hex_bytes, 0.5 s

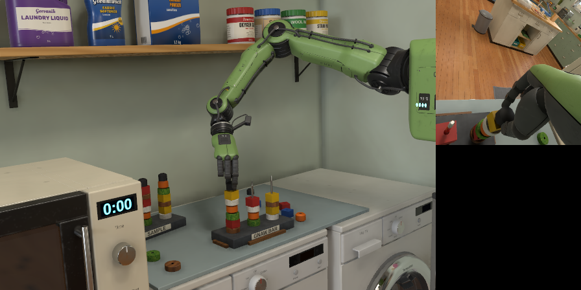R 22 327 1293, 0 100 0, 7 0 -100, 11, tips 8 27 124, 21 62 126, 7 44 70, -10 41 62. Base. Camera 508, -1 17 99, 100 5 0

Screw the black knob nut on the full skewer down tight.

800800800800800800D1D7F472A81A7C88CD829800800800800800800800800800
